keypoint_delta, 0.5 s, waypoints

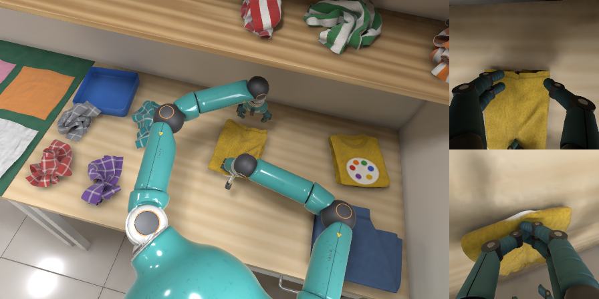R 85 1034 569, -12 89 44, -91 -27 31, 0, tips 0 2 142, 12 1 144, -12 1 145. L 168 961 762, 8 96 26, 94 1 -34, 64, tips 0 41 146, 12 -40 147, -12 -40 147. Base. Camera 1842, 5 84 53, 100 -6 0

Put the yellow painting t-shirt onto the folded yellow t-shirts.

R502474503505504489504506489t500498499i500500499m500500499 L509504491492502500501500496t500498500i500501500m500502500 B500500500
